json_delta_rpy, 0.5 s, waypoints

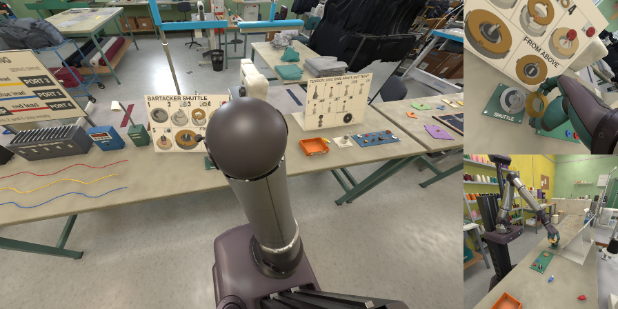R 516 77 90, -1 0 -100, 98 -19 -1, 58, tips 15 9 125, 24 82 125, 6 83 125, -10 43 56, -22 42 51. Camera 16 138 675, 62 -13 -78, -21 -98 0

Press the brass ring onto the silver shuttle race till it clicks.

{"arm": {"position": {"x": 5.0, "y": 50.6, "z": -15.9}, "rotation": {"roll": -0.4, "pitch": -0.5, "yaw": -26.8}, "grip": 0.46, "thumb": {"thumb_x": 2.4, "thumb_y": 33.6, "thumb_z": -6.2}, "index": {"index_x": -1.9, "index_y": -17.0, "index_z": -2.3}, "middle": {"middle_x": -0.2, "middle_y": -17.0, "middle_z": -3.6}, "ring": {"ring_x": -0.3, "ring_y": -0.6, "ring_z": 0.2}, "little": {"little_x": 0.6, "little_y": -0.4, "little_z": 0.3}}}
